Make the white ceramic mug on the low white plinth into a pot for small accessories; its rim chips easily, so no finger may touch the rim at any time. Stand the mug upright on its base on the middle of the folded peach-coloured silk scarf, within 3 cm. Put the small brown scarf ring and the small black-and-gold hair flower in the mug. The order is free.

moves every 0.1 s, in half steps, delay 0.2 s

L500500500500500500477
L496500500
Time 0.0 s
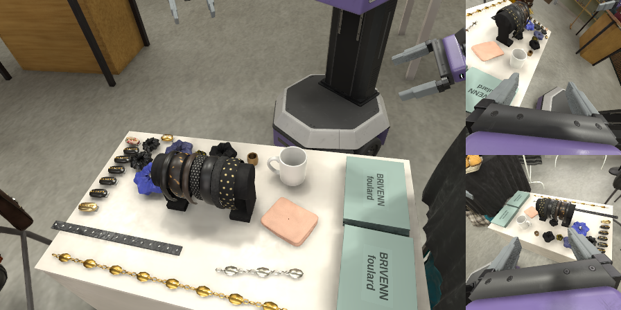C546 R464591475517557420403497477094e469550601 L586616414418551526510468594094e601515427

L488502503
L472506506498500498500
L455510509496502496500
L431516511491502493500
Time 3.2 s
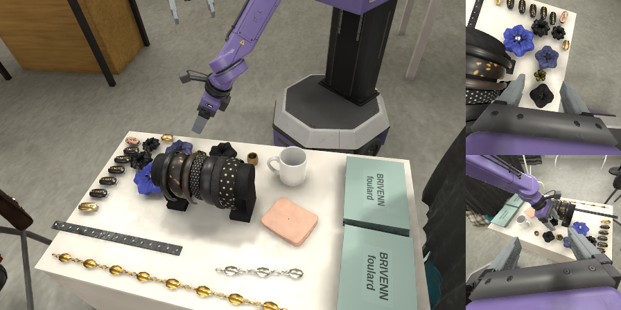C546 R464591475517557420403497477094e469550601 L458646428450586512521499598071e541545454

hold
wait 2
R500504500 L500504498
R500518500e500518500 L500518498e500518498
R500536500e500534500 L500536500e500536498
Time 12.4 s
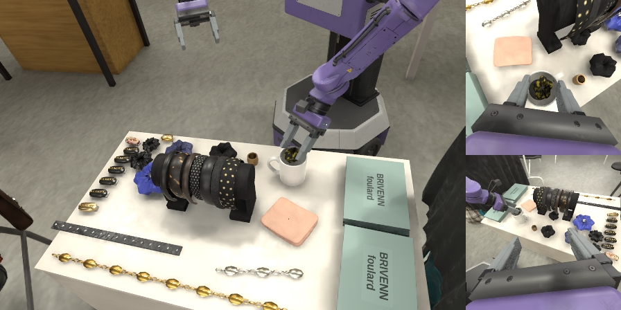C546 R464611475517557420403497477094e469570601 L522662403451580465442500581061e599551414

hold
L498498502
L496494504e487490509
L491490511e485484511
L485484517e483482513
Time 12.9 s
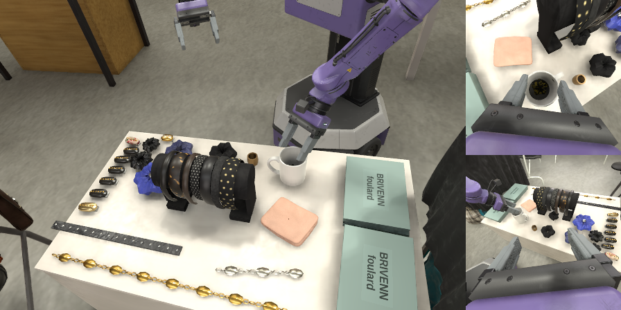C546 R464611475517557420403497477094e469570601 L522662403451580465442500581061e599551415

L476482530500502500500
L465482541
L454490555500504500500
L446500564498506500500
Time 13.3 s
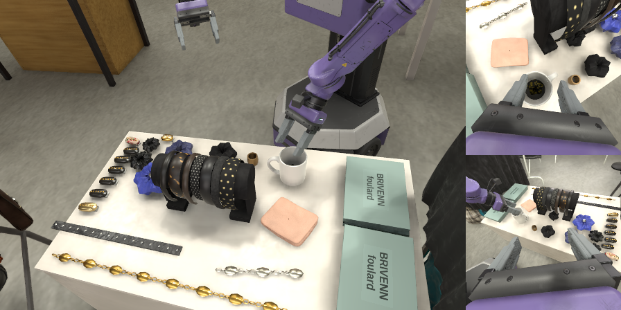C546 R464611475517557420403497477094e469570601 L519659406451580465442500582061e596548416

L443514570498508502500
L441524570e423524513
L446532562500506502500e427530511
L453536551e433530513
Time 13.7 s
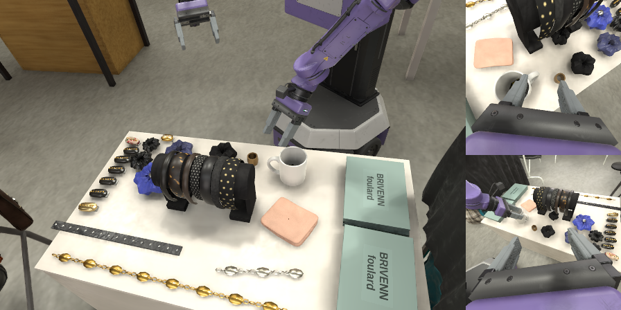C546 R464611475517557420403497477094e469570601 L511660417450580466445501583061e587548419

L465532539500504502500
L476526528
L485516515
L493508509500502500500
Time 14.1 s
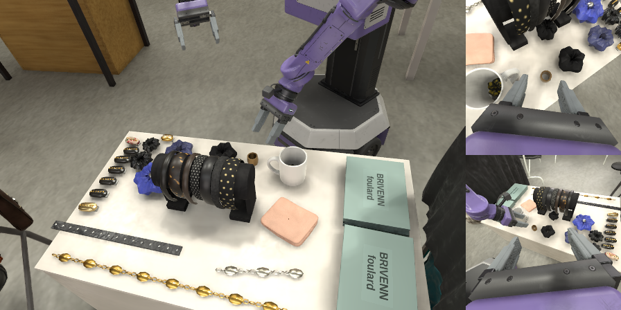C546 R464611475517557420403497477094e469570601 L503666425449579467446500584061e575553421

L496504502
hold
hold
L500500500
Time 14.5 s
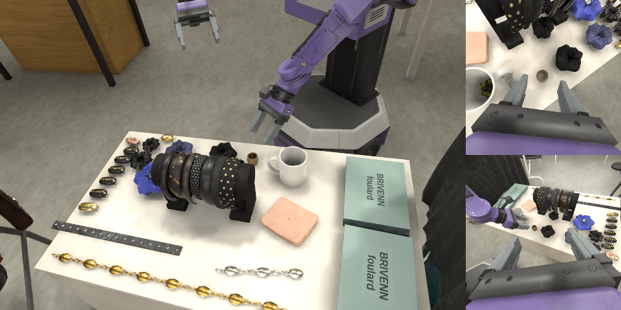C546 R464611475517557420403497477094e469570601 L501667427448579468447500585061e573556421

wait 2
L496510496500500500496
L489522493
L477542486
L471558482500500502500
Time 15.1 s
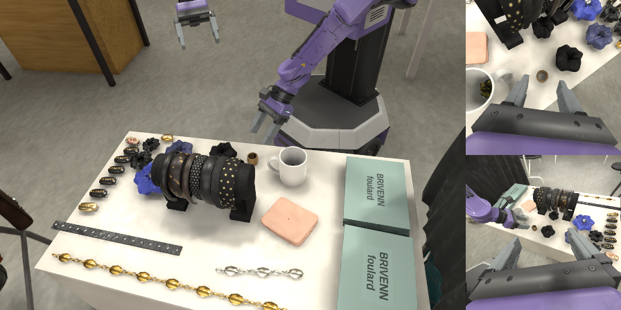C546 R464611475517557420403497477094e469570601 L501669426448579468447500585057e572557421

L467564480
L469562482
L475552484
L481542489
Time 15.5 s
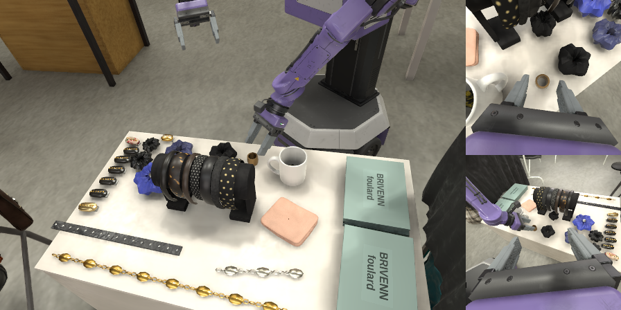C546 R464611475517557420403497477094e469570601 L496677424448579468447500585057e568564420

L489530493
L494520496
hold
L498504500500498500500
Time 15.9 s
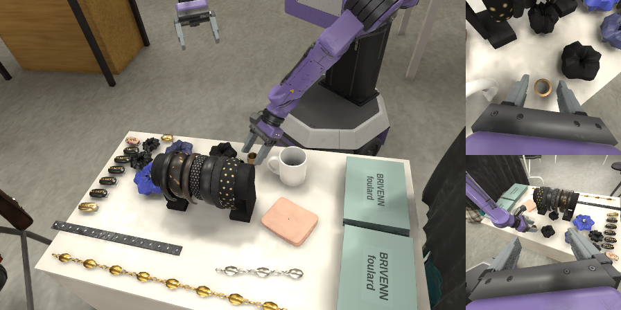C546 R464611475517557420403497477094e469570601 L493685422448579468447500585057e565572420

hold
hold
L500500498
hold
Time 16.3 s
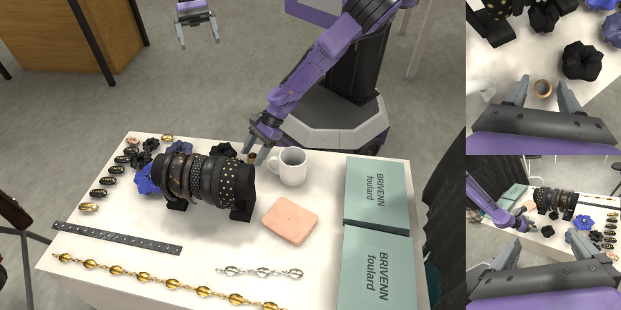C546 R464611475517557420403497477094e469570601 L493685422448579467447500585057e564573420

hold
hold
L500500500500500500475
hold
hold
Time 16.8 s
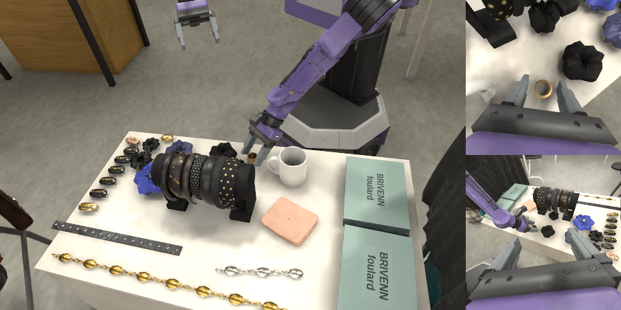C546 R464611475517557420403497477094e469570601 L493685421448579467447500585054e564573420

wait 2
L502494502500500500494
L504486504
L508474505e506472504
L515462507
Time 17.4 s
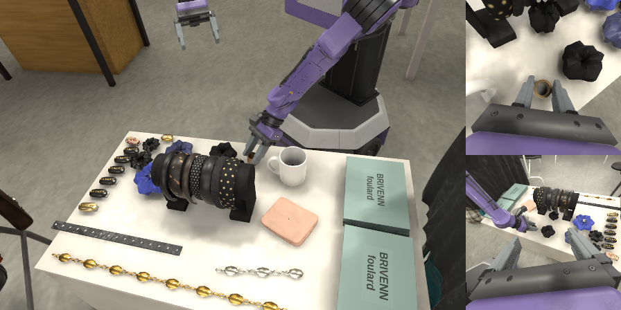C546 R464611475517557420403497477094e469570601 L493685422448579467447500585037e564573420

L523446508
L535432510
L547420509500498500500
L559416508500498498500
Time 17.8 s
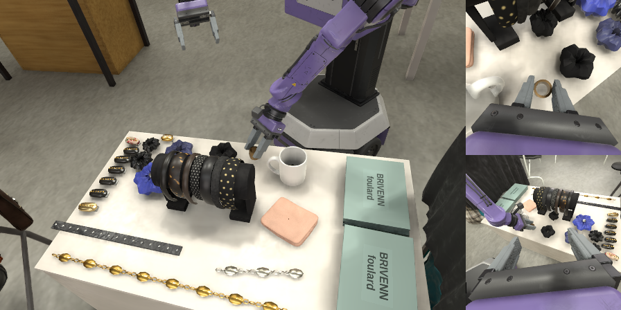C546 R464611475517557420403497477094e469570601 L496677423448579467447500585037e568564420

L570418501500496498500e570422503
L580426492502496498500e580426502
L587436482502494498500e590436502
L591448476
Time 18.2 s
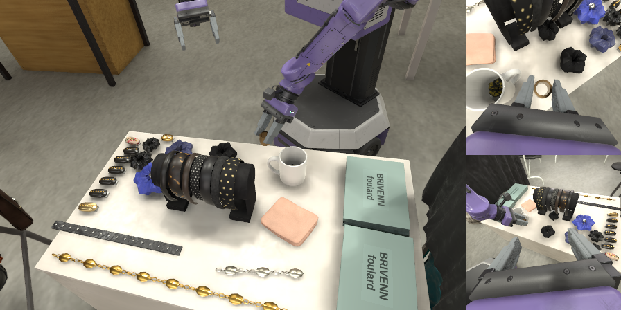C546 R464611475517557420403497477094e469570601 L507663423449579466445500584037e580552420

L588464472500494498500
L580476470500496498500
L564488473500496498500
L550494476
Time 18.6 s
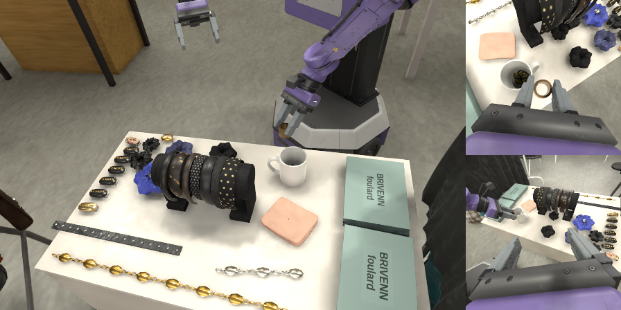C546 R464611475517557420403497477094e469570601 L522655419450579466443500582037e596545419

L533498484500498498500
L519500491
L510500495
hold
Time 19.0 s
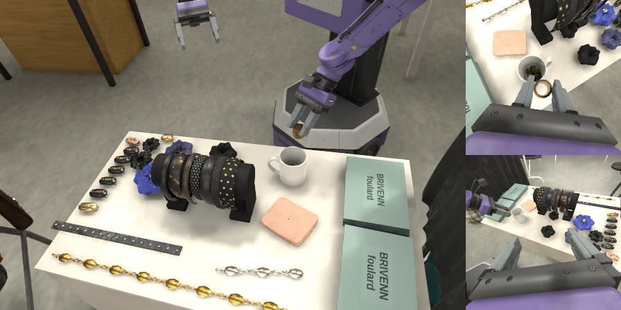C546 R464611475517557420403497477094e469570601 L528654416451580465442500582037e603544419

hold
hold
L496500494
L493502484
L486506471
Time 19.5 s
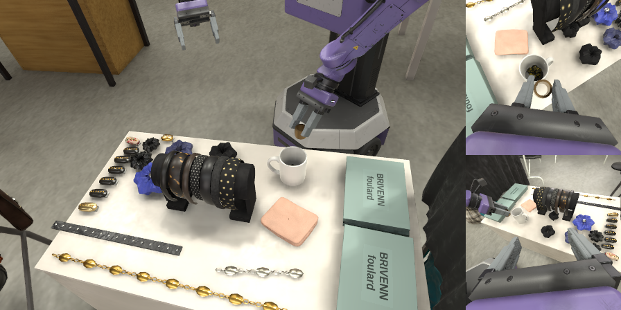C546 R464611475517557420403497477094e469570601 L529655416451580465442500581037e604544419

L479510457
L475514452502500500500
L475516452
L479518461
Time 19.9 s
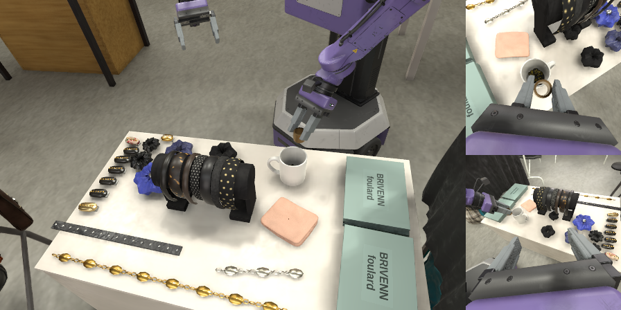C546 R464611475517557420403497477094e469570601 L527655412451580465442500581037e603545418

L486520471
L491524481
L495524488
L497518492
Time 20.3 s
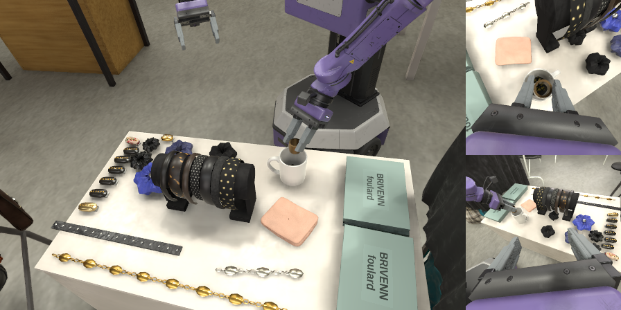C546 R464611475517557420403497477094e469570601 L523658405451580466442500581037e601547417

L498512496
L500506498e490500501
Le490498503
hold
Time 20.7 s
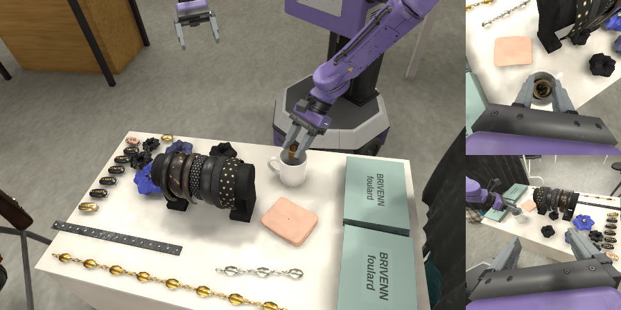C546 R464611475517557420403497477094e469570601 L523662403451580466442500581037e600551415

L500500500
hold
L500500500500500500540
L500500500500500500540
L500500500500500500540
